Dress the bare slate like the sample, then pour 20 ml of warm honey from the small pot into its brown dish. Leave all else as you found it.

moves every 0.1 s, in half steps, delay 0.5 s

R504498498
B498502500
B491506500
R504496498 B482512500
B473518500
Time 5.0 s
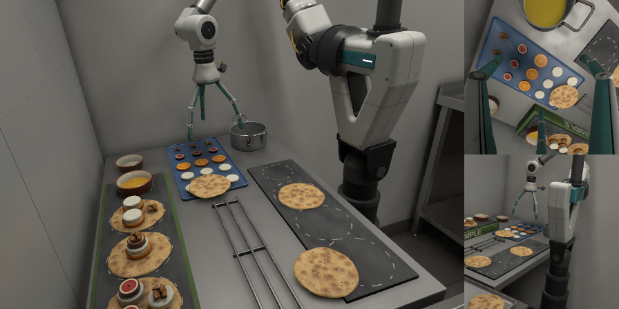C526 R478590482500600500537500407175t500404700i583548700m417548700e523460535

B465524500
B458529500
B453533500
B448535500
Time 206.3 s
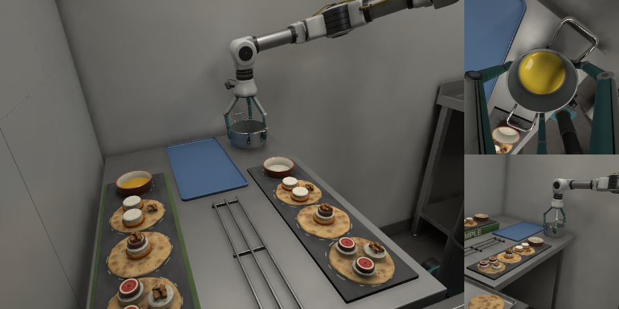C526 R507611517500600500594500533130t500431699i562537700m438537700e592522542

R527482407474466525500e529502533
R527488409472466525500
R526488415474466525500m528480500
R526490417474466523500
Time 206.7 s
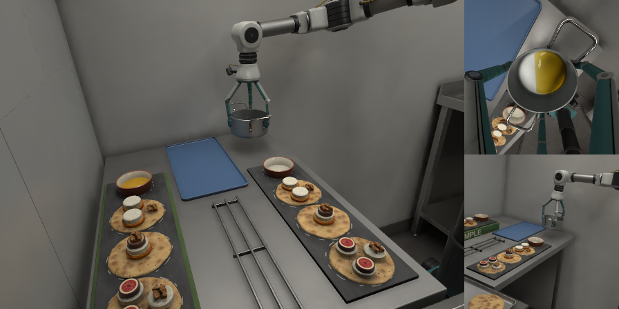C526 R509597508495600495591507540130t500431699i562537700m438537700e595517548

R524490417474466523500
R522492418474466525500
R522492419474468525500
R522492419474468525500
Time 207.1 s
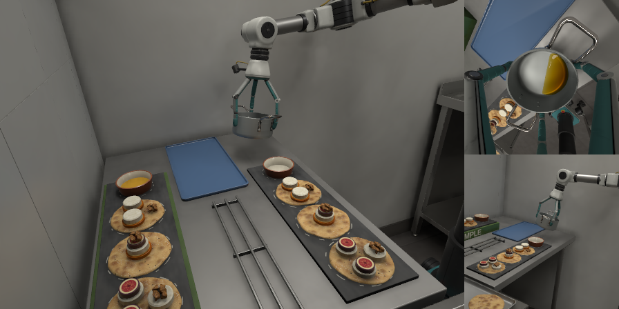C526 R512594493484597479581525554130t500431699i562537700m438537700e600517554

R524494417474468525500
R524494411474466525500
R523494407474466525500
R523498405474468525500
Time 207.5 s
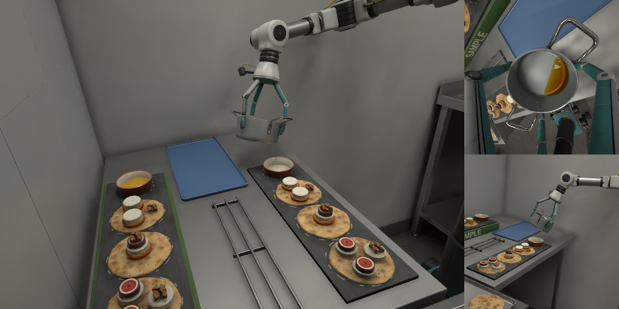C526 R515593478478590462565542563130t500431699i562537700m438537700e604519557

R523506405476470522500
R520516416480474520500
R516526432483480516500i472480500
R512526455489486511500
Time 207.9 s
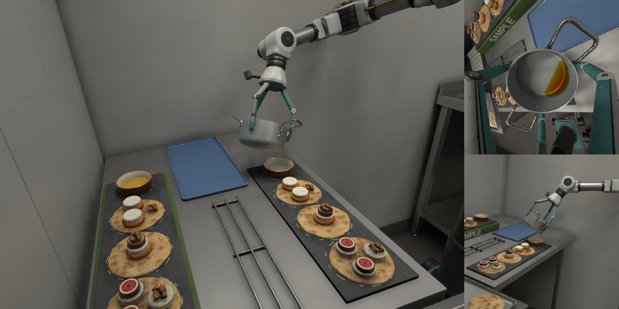C526 R518592464475580446546559566130t500431699i562537700m438537700e606523558

hold
hold
hold
R504496498
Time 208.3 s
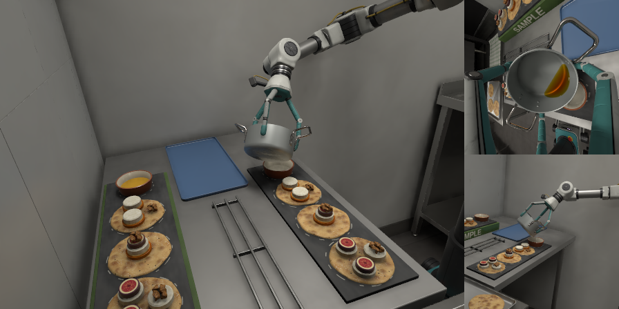C526 R521592448476569432527572564130t500431699i562537700m438537700e607531554

hold
R504496498496500502500
R506498503486500505500
R509502511473500509500
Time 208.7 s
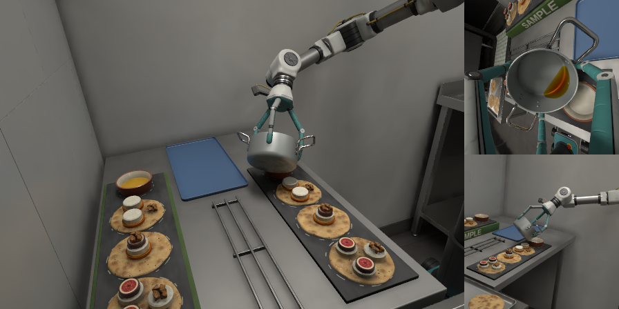C526 R522596442477565427520576562130t500431699i562537700m438537700e607536552

R512506517463500512500
R510506521457500514500
R508506525455502514500
R508506525455502516500
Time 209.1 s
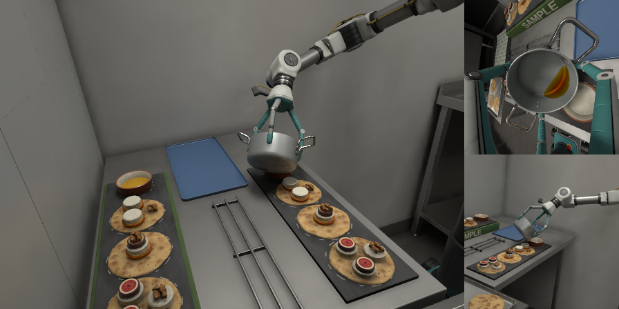C526 R522596442477564427519577561130t500431699i562537700m438537700e608537552

R509508527455502516500
R510508525457502516500
R510506521465502511500
R509504515473502509500
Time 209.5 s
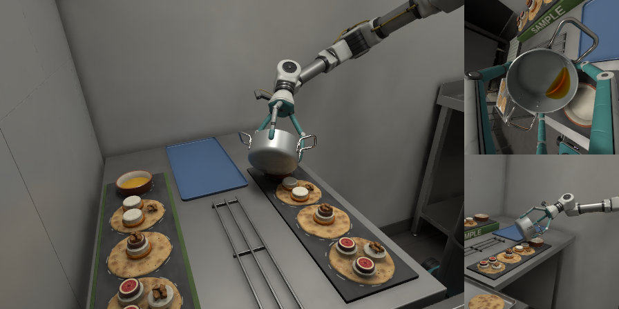C526 R523596444475550417515587548130t500431699i562537700m438537700e615545553

R507500511479500508500
R507502509483500508500
R507500505486500505500
R504498502
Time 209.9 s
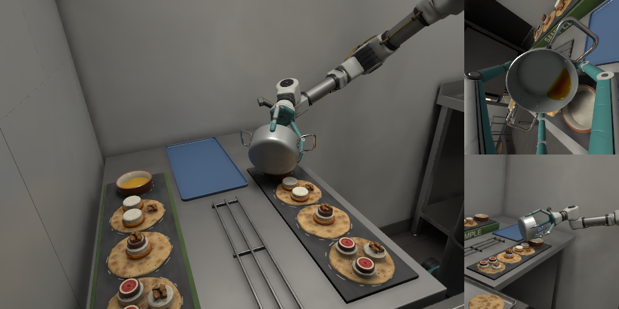C526 R524596447472526408508597525130t500431699i562537700m438537700e626559548

Ri473480500m527479501
hold
hold
hold
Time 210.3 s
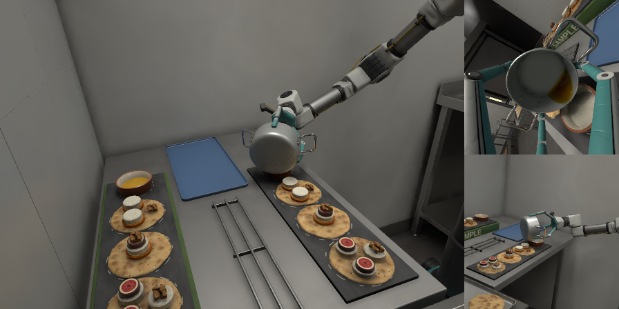C526 R525596449471513405504599512130t500431699i562537700m438538700e631566542

hold
hold
hold
hold
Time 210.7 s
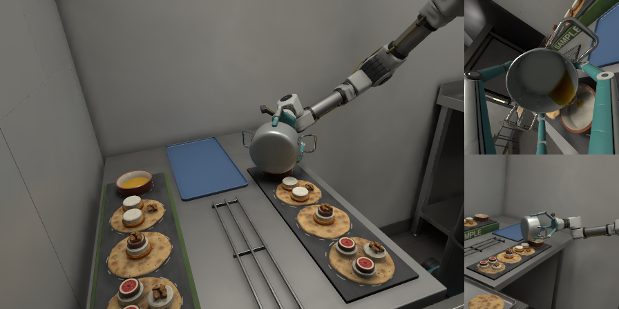C526 R525596450470508405503600508130t500431699i562537700m438537700e632568541

hold
hold
hold
hold
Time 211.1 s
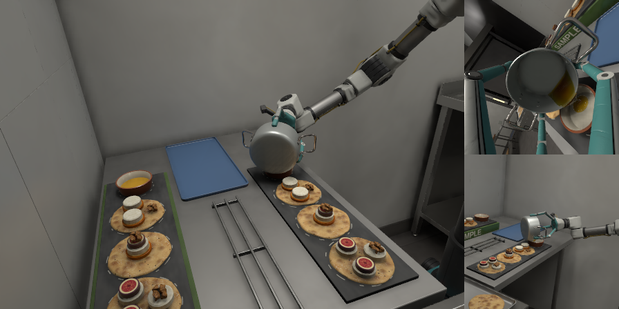C526 R525596450470508405503600508130t500431699i562537700m438537700e631568541

hold
hold
hold
hold
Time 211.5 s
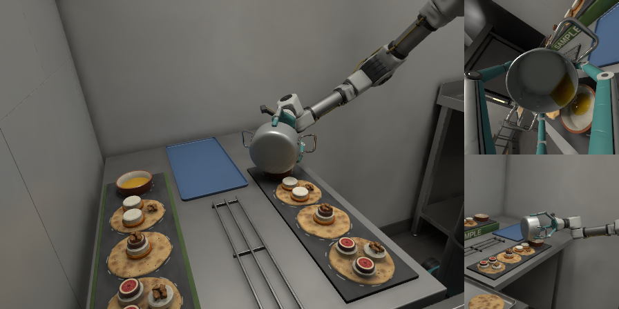C526 R525596450470508405503600508130t500431699i562537700m438537700e631568541

hold
hold
hold
hold
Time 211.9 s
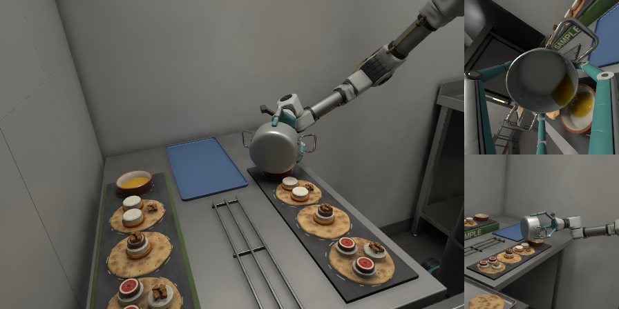C526 R525596450470508405503600508130t500431699i562537700m438537700e631568541

hold
hold
hold
hold
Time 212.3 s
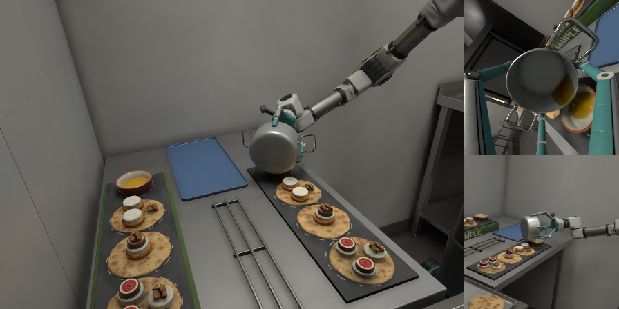C526 R525596450470508405503600508130t500431699i562537700m438537700e631568541

hold
hold
hold
R504496498502500500500
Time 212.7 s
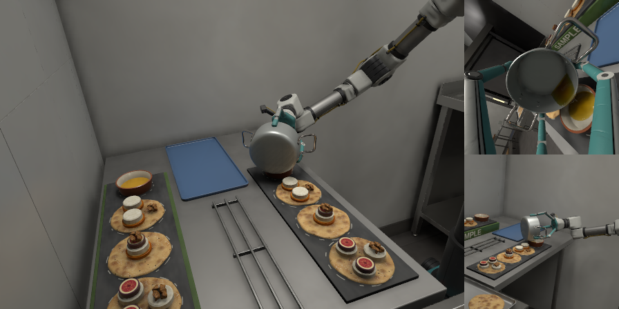C526 R525596450470508405503600508130t500431699i562537700m438537700e631568541

R501492494508500497500
R501490488516500494500
R498486482527500491500
R498484476537500488500
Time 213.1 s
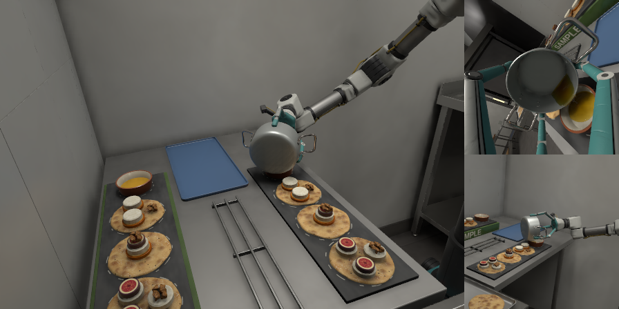C526 R525596450470508405503600508130t500431699i562537700m438537700e631568541

R496482474543500488500
R496484474545500486500
R496484476545500486500
R496486476547500485500
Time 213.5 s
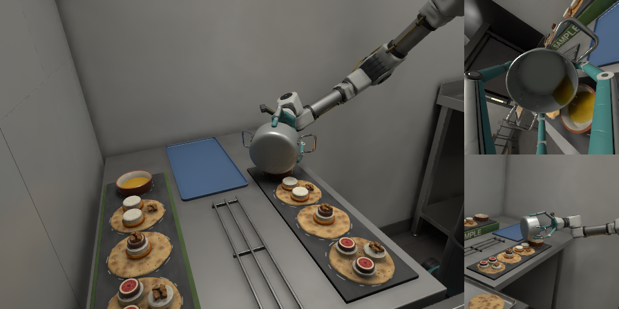C526 R525596449470512405504599511130t500431699i562537700m438537700e631566542

R496486478547500485500
R496486480545500486500
R497488488533500491500
hold
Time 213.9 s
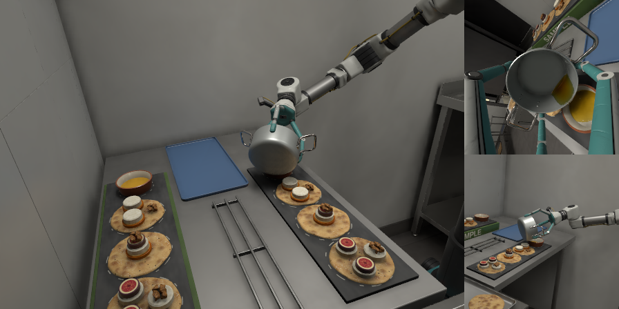C526 R524596445472534410510594532130t500431699i562537700m438537700e623555550

R502494500508500497500
Rt500523501i474479500m527479500
hold
hold
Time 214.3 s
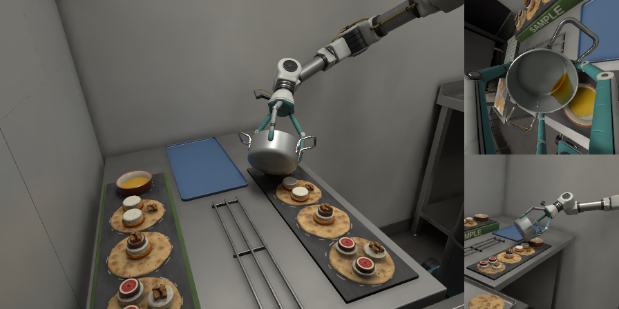C526 R523596442476557422517582555130t500431699i562537700m438537700e611540553

hold
hold
hold
hold
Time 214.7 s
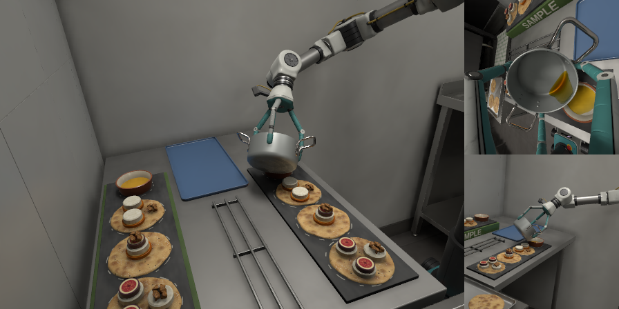C526 R522596442477564427519577561130t500431699i562537700m438537700e607536552

hold
hold
hold
R504492502
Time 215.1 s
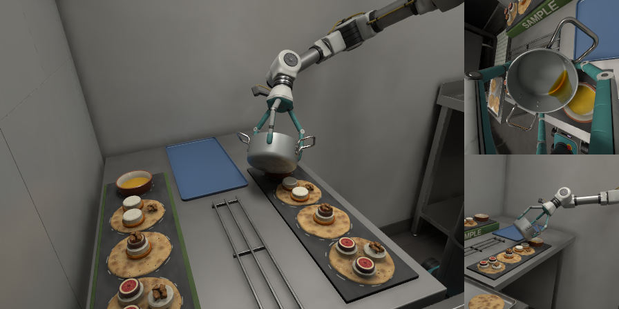C526 R522596442477564427519577561130t500431699i562537700m438537700e607536552

R500478516504506496500
R495464537509512491500
R490460565517522484500
R488466584520528480500
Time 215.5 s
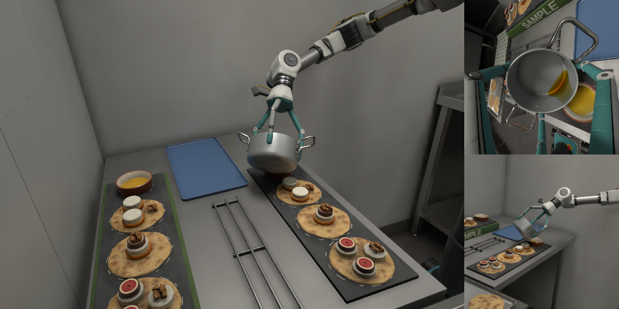C526 R522596442477564427519577561130t500431699i562537700m438537700e607536552

R485480594524532478500
R483488594526534475500
R485494590528534475500
R484496586528536475500
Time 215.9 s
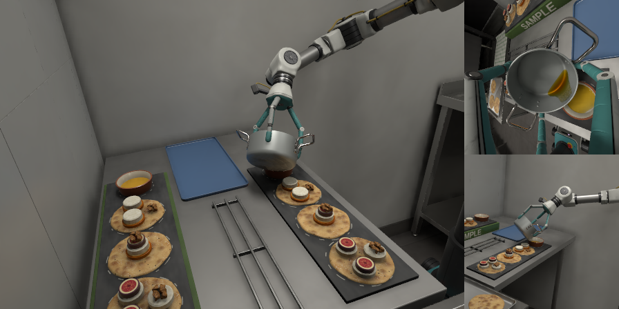C526 R522594445477566429522575562130t500431699i562537700m438537700e607533553

R484496584528536475500
R484496582526536473500
R484496580526536473500e474476484
R483498578528534473500
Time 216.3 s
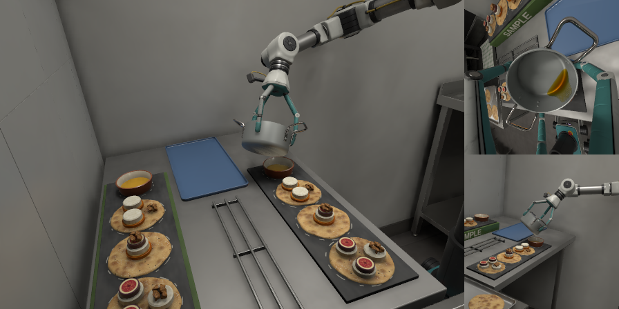C526 R519591459475577441541564566130t500431699i562536700m438537700e607524557

R481496578528534475500
R482496580528534475500
R482498584528536475500
R480500588528536475500
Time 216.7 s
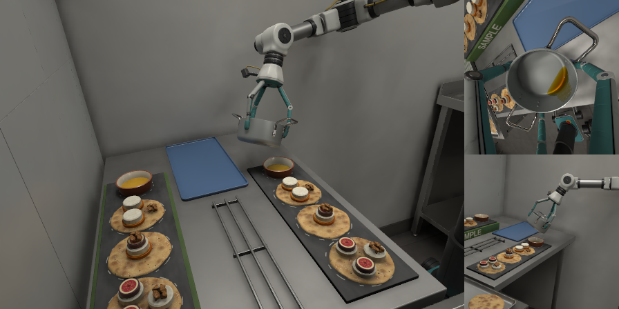C526 R516592473476587456559549564130t500431699i562536700m438537700e605519558

R479508596528536475500
R479518598526534475500
R481540594522528480500
R486562580517520486500
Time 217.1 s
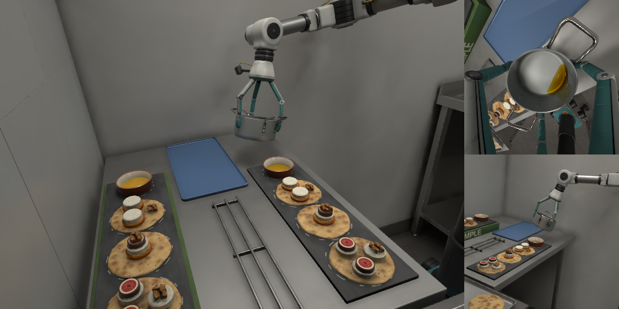C526 R513593489483596476578528556130t500430699i562536700m438537700e600516554

R491576555
R497578532506506497500
R501566514i473481500m526479500
R502548504
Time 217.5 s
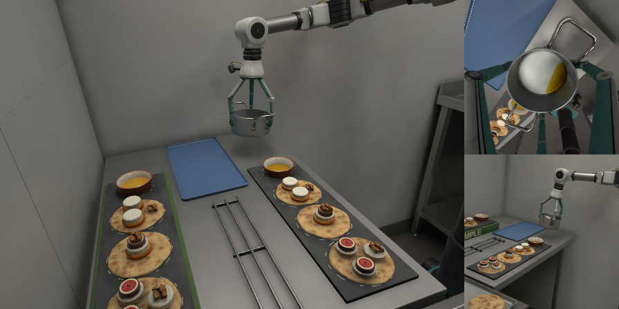C526 R510595503493599491589511543130t500430699i562536700m438537700e595515548

R504526500
hold
hold
hold
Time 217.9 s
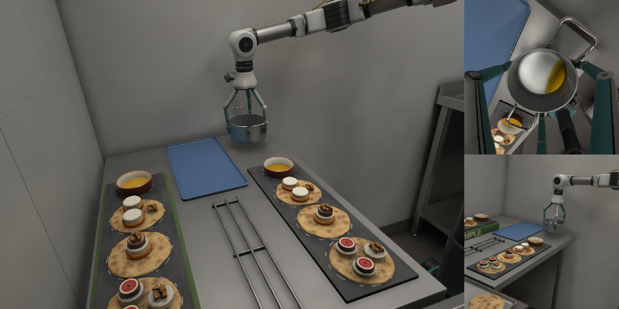C526 R507607516500600499594500534130t500430699i562536700m438537700e592518543

hold
hold
hold
R506492497
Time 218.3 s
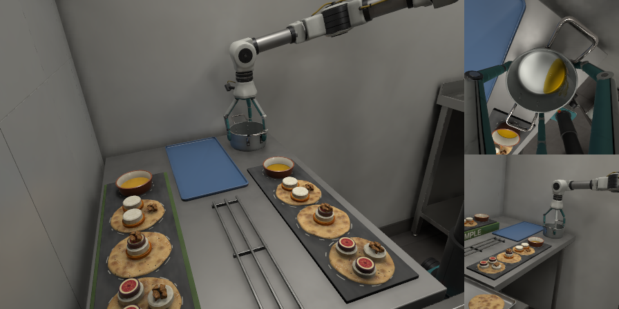C526 R507614517500600500594500533130t500430699i562536700m438536700e592521541

hold
hold
hold
hold
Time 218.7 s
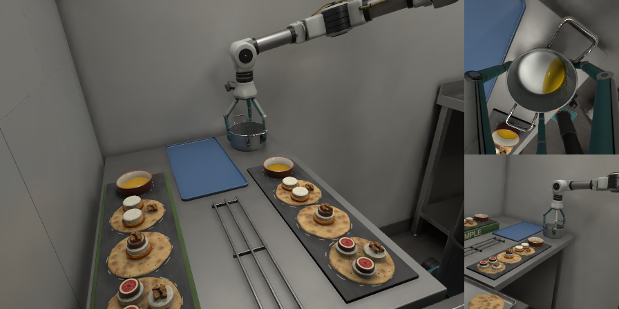C526 R507614517500600500594500533130t500430699i562536700m437536700e592521541

hold
hold
Rt500519501i480486501m520485501
Rt500506501i493495501m507495501
